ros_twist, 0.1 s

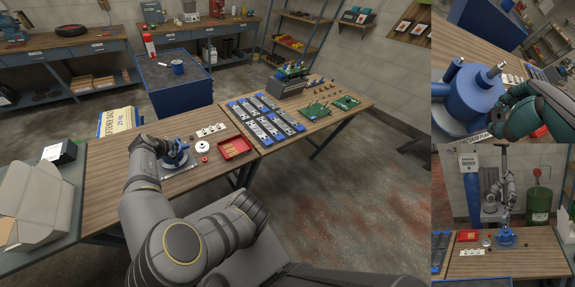R 419 134 134, 0 1 -100, 69 -72 0, 22, tips 13 21 104, 21 55 105, 5 56 105. Base. Camera 8 126 660, 56 -28 -78, -45 -89 0

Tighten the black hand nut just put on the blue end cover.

twist: {linear: {x: -0.004, y: 0.000, z: -0.002}, angular: {x: 0.03, y: -0.02, z: -2.10}}
gripper: {position: 0.008}
thumb: {thumb_x: -0.007, thumb_y: -0.050, thumb_z: 0.013}
index: {index_x: 0.007, index_y: 0.019, index_z: 0.008}
middle: {middle_x: 0.003, middle_y: 0.021, middle_z: 0.009}
cmd_vel: {linear: {x: 0.000, y: 0.000}, angular: {z: 0.00}}
